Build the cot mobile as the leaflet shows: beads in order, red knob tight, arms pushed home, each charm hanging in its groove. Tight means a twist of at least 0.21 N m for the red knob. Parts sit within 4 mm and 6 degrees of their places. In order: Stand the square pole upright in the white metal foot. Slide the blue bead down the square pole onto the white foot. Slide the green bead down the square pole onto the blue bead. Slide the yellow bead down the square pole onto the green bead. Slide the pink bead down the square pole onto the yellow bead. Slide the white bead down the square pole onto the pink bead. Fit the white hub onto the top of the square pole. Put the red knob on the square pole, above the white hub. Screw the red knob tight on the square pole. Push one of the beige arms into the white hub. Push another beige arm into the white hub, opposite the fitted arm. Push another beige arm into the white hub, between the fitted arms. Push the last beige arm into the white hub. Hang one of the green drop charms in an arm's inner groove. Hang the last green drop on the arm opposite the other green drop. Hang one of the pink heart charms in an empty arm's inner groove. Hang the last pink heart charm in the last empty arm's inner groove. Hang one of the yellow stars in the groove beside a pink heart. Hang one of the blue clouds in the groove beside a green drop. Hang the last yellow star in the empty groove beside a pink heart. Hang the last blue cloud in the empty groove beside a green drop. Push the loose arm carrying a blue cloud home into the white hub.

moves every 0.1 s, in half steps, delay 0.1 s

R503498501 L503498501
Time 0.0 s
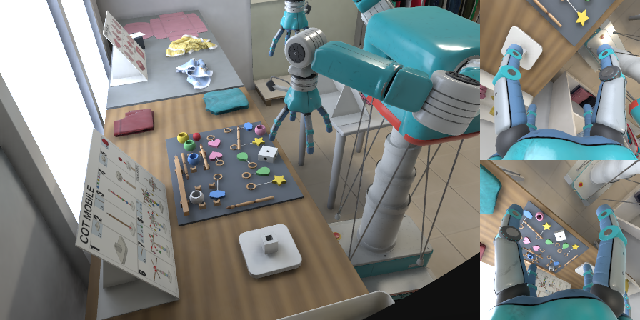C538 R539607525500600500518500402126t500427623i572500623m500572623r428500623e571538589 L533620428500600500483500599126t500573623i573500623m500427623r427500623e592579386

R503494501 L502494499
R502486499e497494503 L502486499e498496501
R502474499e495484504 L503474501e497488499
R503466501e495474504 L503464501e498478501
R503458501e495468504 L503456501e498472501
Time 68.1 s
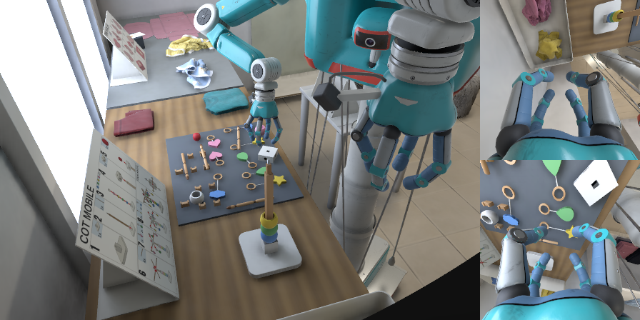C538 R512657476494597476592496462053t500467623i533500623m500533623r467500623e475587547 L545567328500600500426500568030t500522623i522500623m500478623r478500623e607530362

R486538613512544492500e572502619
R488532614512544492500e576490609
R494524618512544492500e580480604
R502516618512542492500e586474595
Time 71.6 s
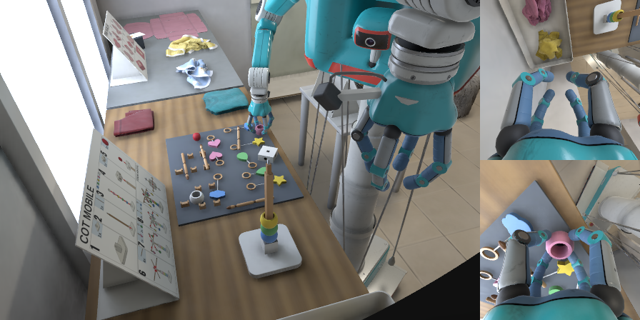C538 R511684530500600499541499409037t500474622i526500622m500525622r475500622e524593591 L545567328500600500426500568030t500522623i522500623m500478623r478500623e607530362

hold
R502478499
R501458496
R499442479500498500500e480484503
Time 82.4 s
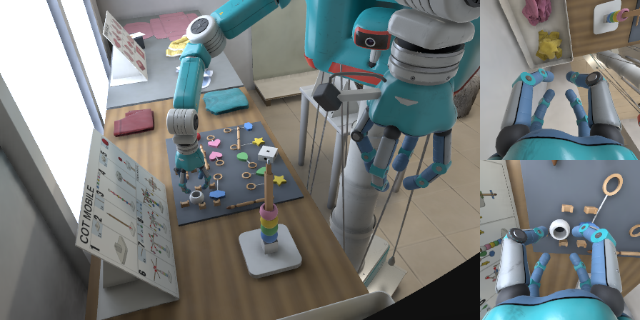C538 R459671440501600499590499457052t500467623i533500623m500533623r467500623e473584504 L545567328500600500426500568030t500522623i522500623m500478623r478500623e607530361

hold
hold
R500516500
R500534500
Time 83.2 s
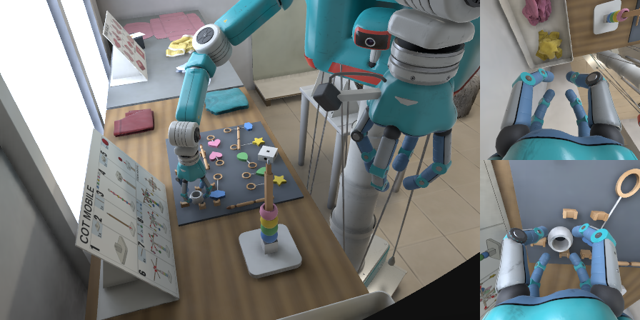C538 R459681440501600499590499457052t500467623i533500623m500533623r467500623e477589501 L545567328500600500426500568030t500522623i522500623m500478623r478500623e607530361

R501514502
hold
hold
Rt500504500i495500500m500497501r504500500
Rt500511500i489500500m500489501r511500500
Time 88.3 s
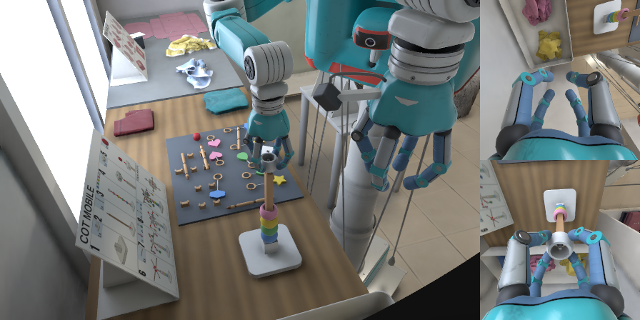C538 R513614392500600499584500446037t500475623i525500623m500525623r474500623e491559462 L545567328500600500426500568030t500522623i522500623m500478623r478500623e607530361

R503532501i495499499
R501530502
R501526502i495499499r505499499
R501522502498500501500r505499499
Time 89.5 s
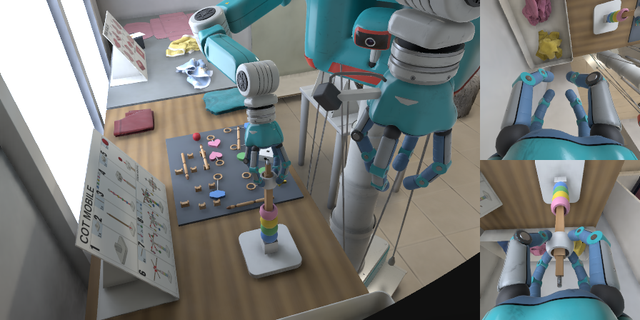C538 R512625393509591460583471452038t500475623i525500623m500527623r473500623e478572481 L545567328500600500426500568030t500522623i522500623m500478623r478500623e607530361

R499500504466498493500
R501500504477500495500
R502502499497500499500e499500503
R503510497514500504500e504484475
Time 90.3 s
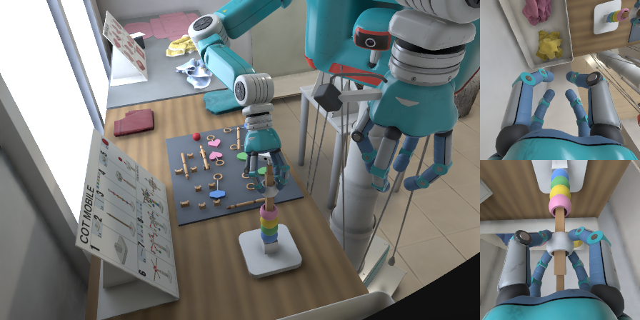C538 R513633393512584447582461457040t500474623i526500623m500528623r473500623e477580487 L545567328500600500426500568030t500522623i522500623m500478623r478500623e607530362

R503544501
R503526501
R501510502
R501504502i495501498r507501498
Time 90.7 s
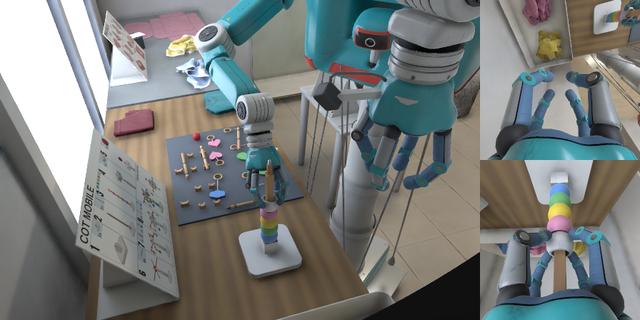C538 R513643393512584448582462457040t500474623i526500623m500528623r473500623e480585487 L545567328500600500426500568030t500522623i522500623m500478623r478500623e607530362

hold
hold
Rt500502499i496501499m500494499r505501499
Rt500501500i499500500m500498500r502500500
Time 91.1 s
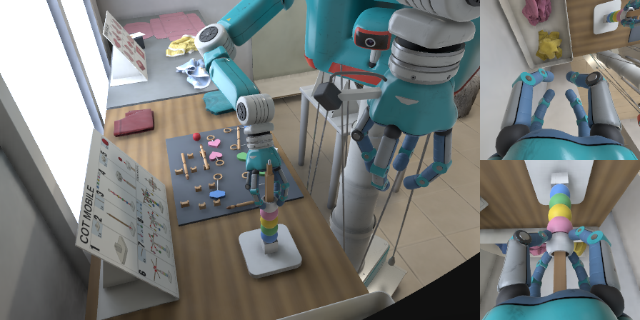C538 R513643393512584448582462457040t500475623i526500623m500528623r473500623e480585487 L545567328500600500426500568030t500522623i522500623m500478623r478500623e607530362

Rt500499500i501500500m500501500r499500500
Rt500498500i502500500m500502499r498500499
Rt500496500i504500500m500503499r497500499
Rt500495500i505500500m500504500r496500500
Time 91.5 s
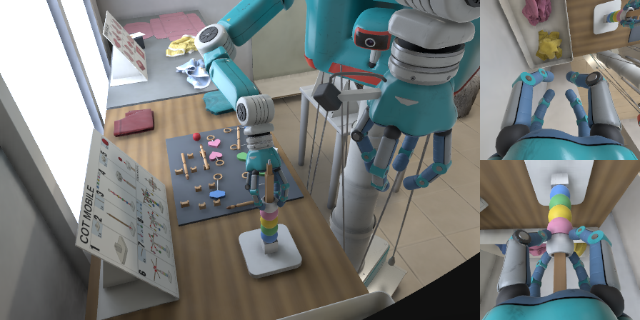C538 R513644393512585448582462457043t500473623i527500623m500530624r471500623e480586487 L545567328500600500426500568030t500522623i522500623m500478623r478500623e607530362

Rt500487500i513500500m500511500r489500500
Rm500509500
Rt500492500
Ri504500500
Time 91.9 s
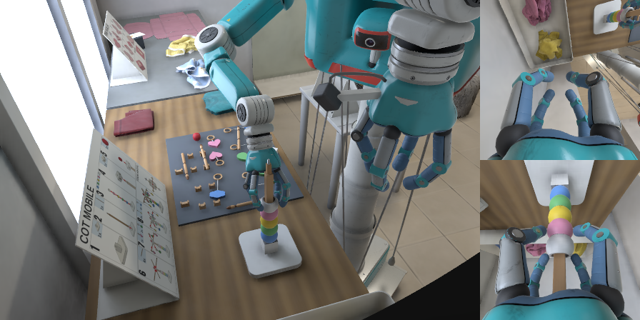C538 R513644393512585448582462457062t500462623i537500623m500538623r463500623e480586487 L545567328500600500426500568030t500522623i522500623m500478623r478500623e607530362

hold
hold
R501494504
R498482513
R494470525e479480520
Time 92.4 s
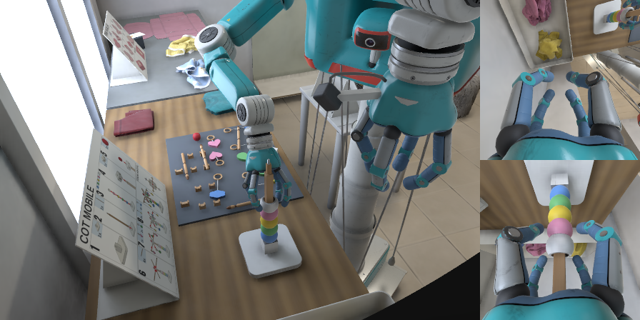C538 R513644393512585448582462457067t500460623i541500623m500540623r459500623e480586488 L545567328500600500426500568030t500522623i522500623m500478623r478500623e607530362

R491454541
R491444554
R496450569504498501500
R503466583510496503500
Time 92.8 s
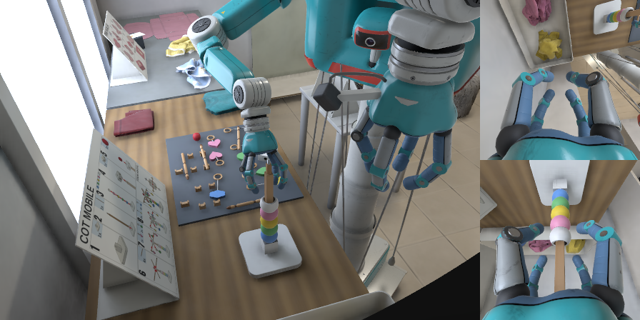C538 R511635401512584448582462457067t500460623i541500623m500540623r459500623e474581495 L545567328500600500426500568030t500522623i522500623m500478623r478500623e607530361

R508494597512496504500e476482553
R510520604516494505500
R511536606519492506500
R511544606519492506500
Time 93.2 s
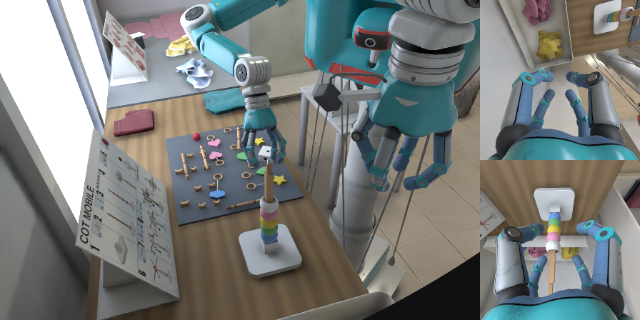C538 R512634422511589456584469457067t500460623i541500623m500540623r459500623e469577507 L545567328500600500426500568030t500522623i522500623m500478623r478500623e607530362

R510548604519494506500e495506553
R508550605517494507500e498504549
R508550605517492507500
R508548603519492506500
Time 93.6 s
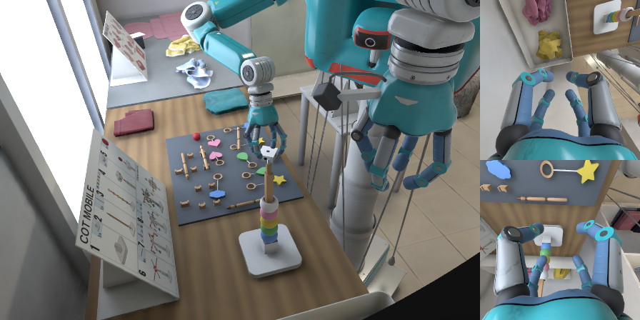C538 R514645445508595469588479458067t500460623i541500623m500540623r459500623e468578519 L545567328500600500426500568030t500522623i522500623m500478623r478500623e607530362

R508548603519494506500
R510548602519494506500e514524559
R510550602519494506500e518526559
R509552600518494504500e516518552
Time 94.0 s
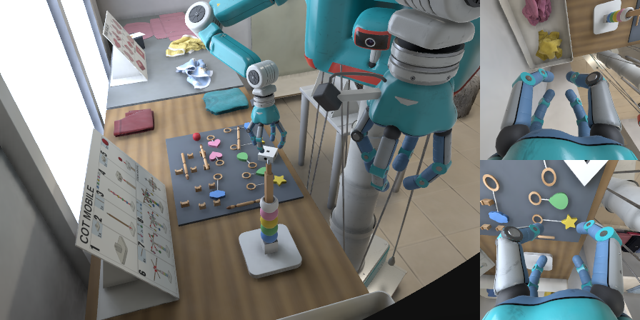C538 R515656468505598483591489460067t500460623i541500623m500540623r459500623e470582531 L545567328500600500426500568030t500522623i522500623m500478623r478500623e607530362

R509550588516494505500e512514540
R508544571512494504500e512512528
R505536551510496503500e511512520
R503524533507498502500e508510510
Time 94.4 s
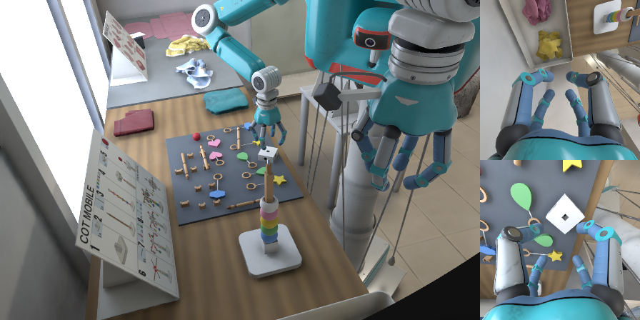C538 R517667487502600495593497463067t500460623i541500623m500540623r459500623e473585541 L545567328500600500426500568030t500522623i522500623m500478623r478500623e607530362

R502512518
hold
hold
hold
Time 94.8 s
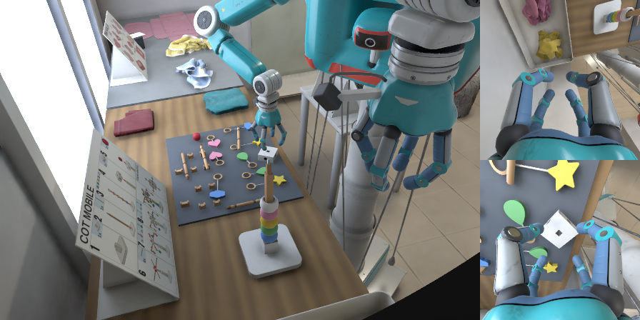C538 R517671492501600498593498464067t500460623i541500623m500540623r459500623e474586543 L545567328500600500426500568030t500522623i522500623m500478623r478500623e607530362

R500514500
R500532500503500501500
R500544500
R500548500
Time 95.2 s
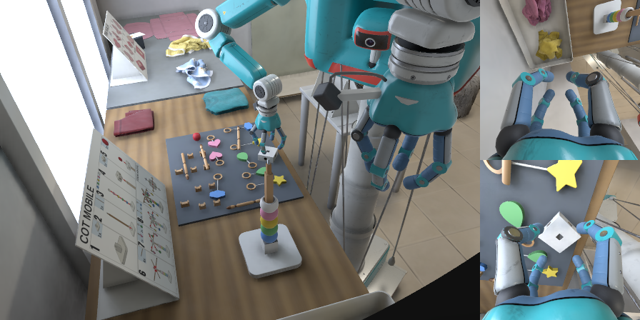C538 R517676492500600499593499464067t500460623i541500623m500540623r459500623e475589542 L545567328500600500426500568030t500522623i522500623m500478623r478500623e607530362

R502542499
R500528500
R501514502e503506490
hold
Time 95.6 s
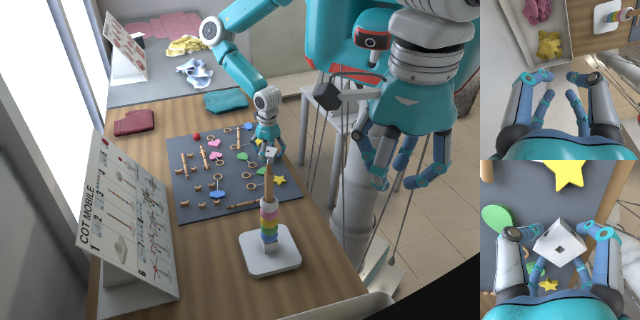C538 R517685492501600499593499464067t500460623i541500623m500540623r459500623e477594541 L545567328500600500426500568030t500522623i522500623m500478623r478500623e607530362

hold
hold
Rt500504500i496500500m500496500r504500500
Rt500512500i488500500m500488500r512500500
Ri488500500m500488500
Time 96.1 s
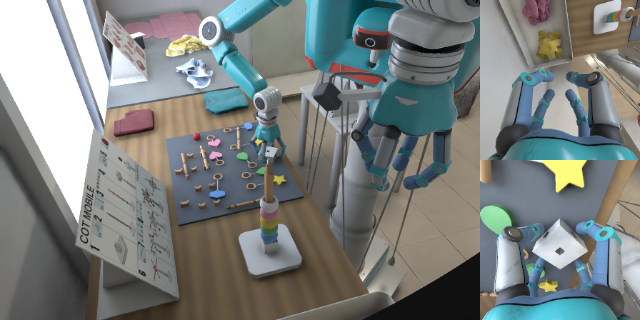C538 R517685492500600499593499464064t500462623i539500623m500539623r461500623e477593540 L545567328500600500426500568030t500522623i522500623m500478623r478500623e607530362

Rt500507500i492500500m500492500r508500500
Rt500503499i494500498m500494498r505500498
Rt500507497i489500496m500488496r510500497
Rt500512496i484500494m500483494r516500495
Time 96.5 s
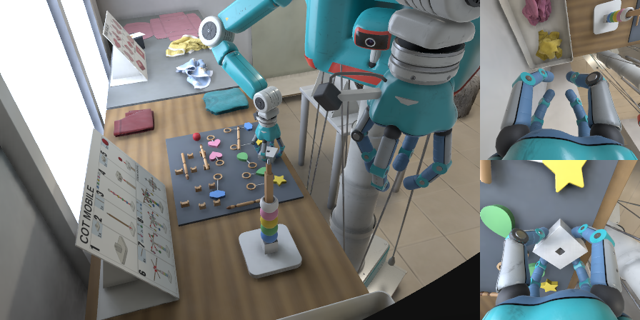C538 R517685492500600499593499464049t500469623i531500623m500531623r469500623e477593540 L545567328500600500426500568030t500522623i522500623m500478623r478500623e607530362

Rr515500495
Rt500512496i485500495r515500495
hold
hold
R502480499500498500500
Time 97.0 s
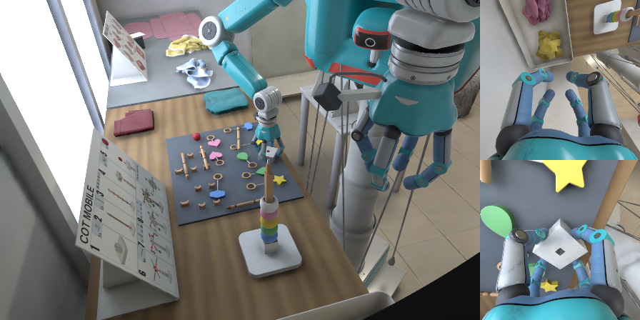C538 R517685492500600499593499464046t500470622i529500622m500529623r471500622e477593540 L545567328500600500426500568030t500522623i522500623m500478623r478500623e607530362

R501460497500496500500
R499438485500490500500
R500422470500480500500
R500416449500464500500e470460449
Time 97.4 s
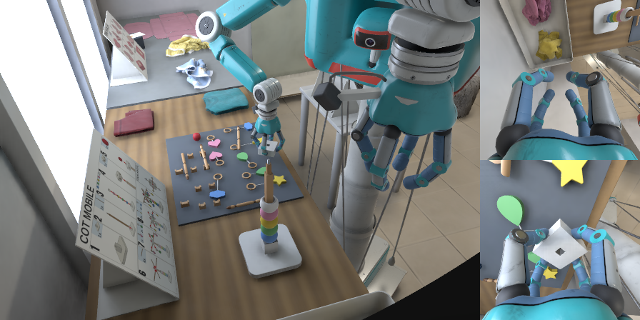C538 R517675489501600499595499470046t500470622i529500622m500529623r471500622e475590540 L545567328500600500426500568030t500522623i522500623m500478623r478500623e607530362

R498416431500450500500e468456426
R498418420502442499500e471454417
R499418418501440497500e479450414
R499418416501440497500e483446415
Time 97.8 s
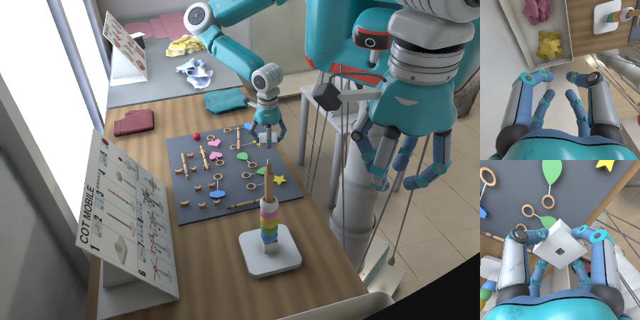C538 R516657474501600500600499508046t500470622i529500622m500529623r471500622e469581526 L545567328500600500426500568030t500522623i522500623m500478623r478500623e607530362

R497420417499442498500i486499496r514499496e491444418
R497420417499440498500
R497418417499440498500i486499496r514499496
R499418416499440498500i486499496r514499496
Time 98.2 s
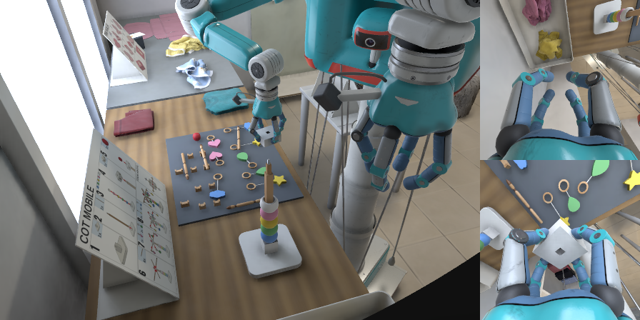C538 R515639455502600500586498552046t500470622i529500622m500529623r471500622e466568508 L545567328500600500426500568030t500522623i522500623m500478623r478500623e607530362

R499418418499440498500i486499496r514499496
R497420418497440499500i486498496r514498496
R499420416497440499500i486498496r514498495
R499420416499440498500i486498496r514498495
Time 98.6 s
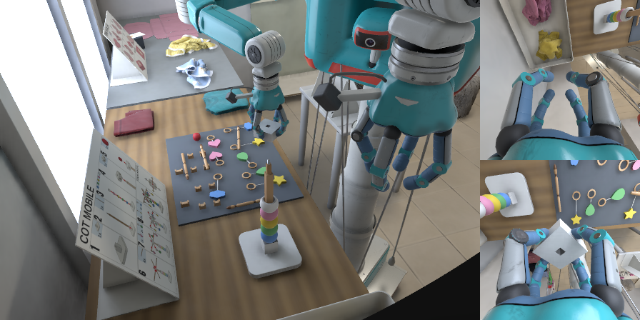C538 R515622437503600500554498584046t500470622i529500622m500529623r471500622e468556494 L545567328500600500426500568030t500522623i522500623m500478623r478500623e607530362

R500422413497438499500i486498496r514498495
R501432409497438499500i486498496r514498496
R503446404497438499500i486498496r514498496
R505462410497444499500i486498496r514498496
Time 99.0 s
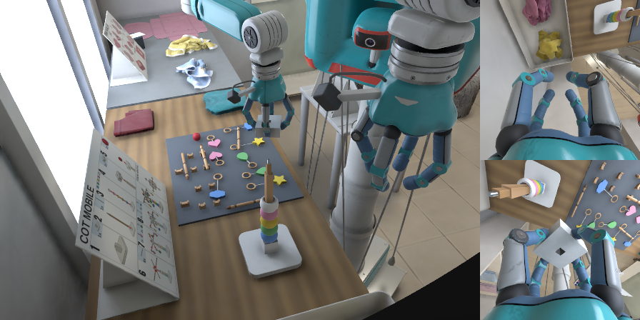C538 R514607417504600501510498599046t500470622i529500622m500529623r471500622e474548481 L545567328500600500426500568030t500522623i522500623m500478623r478500623e607530362

R506476420498452501500i486498496r514498495
R505488441498464501500i486498496r514498495
R503494461497476499500i486498496r514498495
R502498482i486498496r514498496
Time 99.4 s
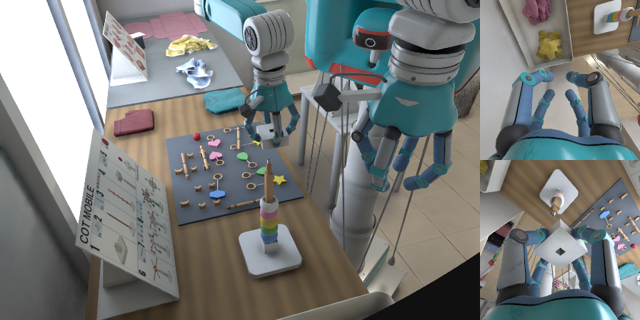C538 R515603401504600502478499597046t500470622i529500622m500529623r471500622e484546468 L545567328500600500426500568030t500522623i522500623m500478623r478500623e607530361

Ri486498496r514498496
Ri486498496r514498496
R501496502i486497496r514497495
R500498500501500502500i486497496r514497495
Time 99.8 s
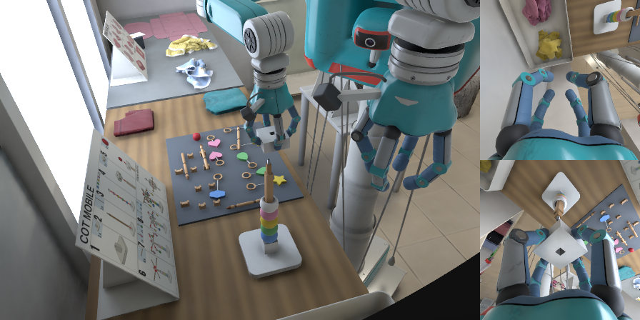C538 R515603399504600501475500597046t500470622i529500622m500529623r471500622e486546466 L545567328500600500426500568030t500522623i522500623m500478623r478500623e607530361

R494502487i486497496r514497495
R486508473499498504500i486497496r514497496
R481512464500500506500i486497496r514497496
R481514462500500506500i486497496r514497496
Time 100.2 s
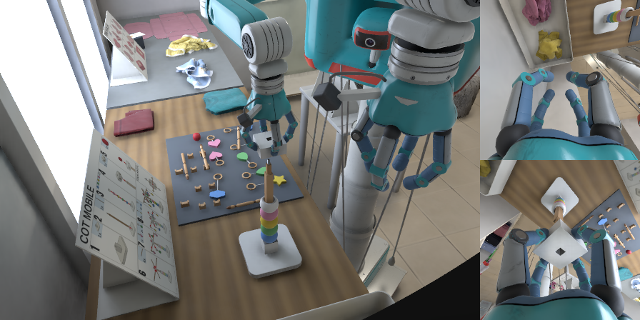C538 R513605395502600502474499597046t500470622i529500622m500529623r471500622e488547464 L545567328500600500426500568030t500522623i522500623m500478623r478500623e607530362

R486518473i486497496r514497495
R493522486499500503500i486497496r514497495
R499522496i486497496r514497495
R503522501i486497496r514497496
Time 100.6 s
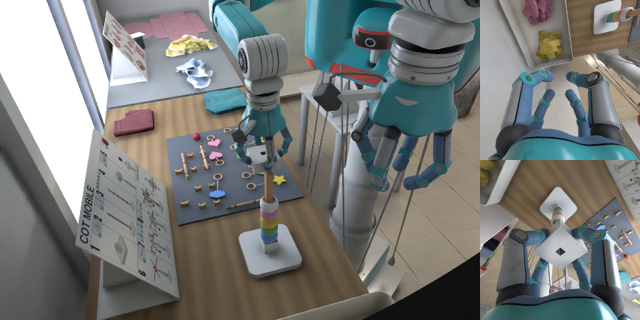C538 R510608389500600502475498597046t500470622i529500622m500529622r471500622e494549459 L545567328500600500426500568030t500522623i522500623m500478623r478500623e607530361

R501530502i486497496r514497496
R499536503t500511497i485500495m500484495
R499546504
R501554504
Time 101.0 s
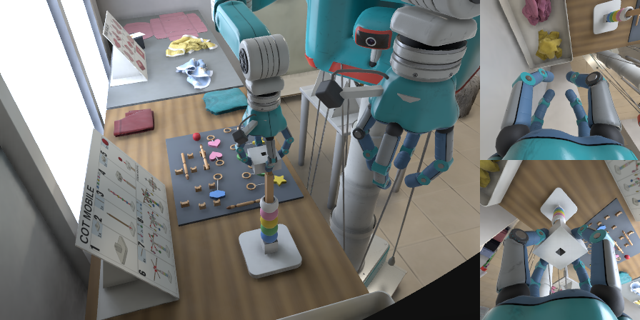C538 R511609389500600501475499597046t500471622i529500622m500530621r471500621e494550459 L545567328499600500426500568030t500522623i522500623m500478623r478500623e607530361

R499562504
R497500497500500500500
hold
hold
